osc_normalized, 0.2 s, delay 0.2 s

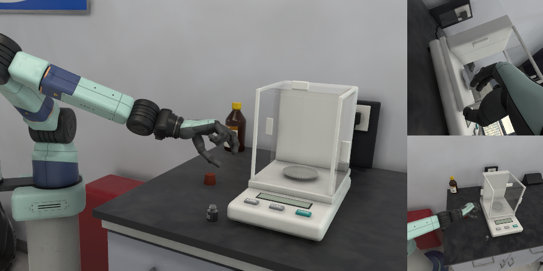R 459 -415 974, 51 -52 -69, 85 17 50, 40, tips 15 19 124, 24 74 125, 6 74 125, -10 40 66, -21 39 59. Camera 86 -1393 1289, 29 92 -24, 95 -30 3

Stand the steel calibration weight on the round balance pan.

[-0.124, -0.128, -0.065, -0.122, 0.136, 0.119, 0.16, 0.000, 0.000, 0.000, 0.000, 0.000, 0.000, 0.000, 0.000, 0.000, 0.000, 0.000, 0.000, 0.000, 0.000, 0.000]
